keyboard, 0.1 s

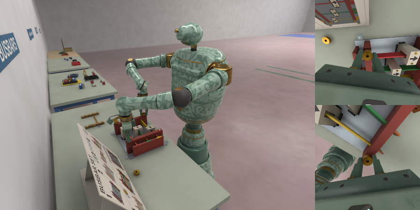R -109 578 1076, 0 100 0, -98 0 20, 28. L -175 578 789, 0 100 0, -22 0 98, 28. Base. Camera 1532, -1 43 90, 100 2 0

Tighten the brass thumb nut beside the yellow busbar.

R> e12 x10 L> e12 x10
